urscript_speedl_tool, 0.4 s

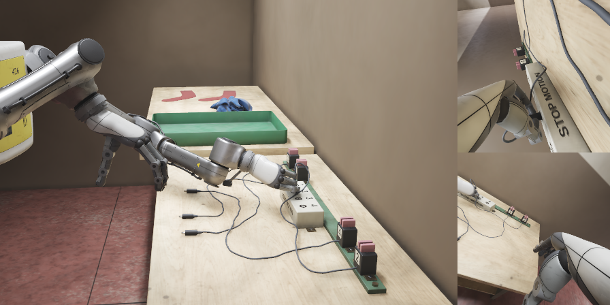R -194 349 975, 0 100 0, 99 0 -13, 104, tips 9 -10 133, 25 112 135, 7 113 135, -11 113 131. L 196 534 1429, 84 42 35, -39 3 92, 1, tips 18 -38 121, 19 -62 122, 7 -48 68, -11 -47 60. Base. Camera 599, 0 29 96, 100 0 0

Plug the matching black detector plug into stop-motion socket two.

speedl(in_tool([0.001, 0.000, 0.000, 0.00, 0.00, 0.00]), a=5) # right
rq_move(0) # right
set_thumb([0.000, 0.000, 0.000]) # right
set_index([0.000, 0.000, 0.000]) # right
set_middle([0.000, 0.000, 0.000]) # right
set_ring([0.000, 0.000, 0.000]) # right
speedl(in_tool([-0.017, -0.002, -0.009, 0.00, 0.00, 0.00]), a=5) # left
rq_move(255) # left
set_thumb([0.000, -0.002, 0.000]) # left
set_index([0.000, 0.000, 0.000]) # left
set_middle([0.000, 0.000, 0.000]) # left
set_ring([0.000, 0.000, 0.000]) # left
set_base([0.000, 0.000, 0.000])
